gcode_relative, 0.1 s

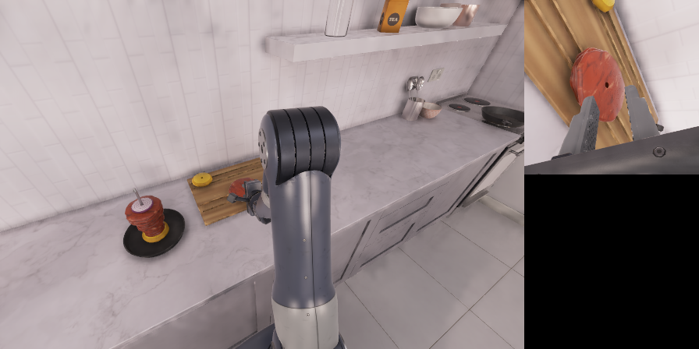R 568 -104 140, 88 -7 -47, 46 -13 88, 30. Base. Camera 17 114 701, 69 -36 -63, -46 -89 0

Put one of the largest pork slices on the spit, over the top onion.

G91 G1 X4.8 Y-10.8 Z-11.3 A-1.2 B-2.1 C2.0 S29.7
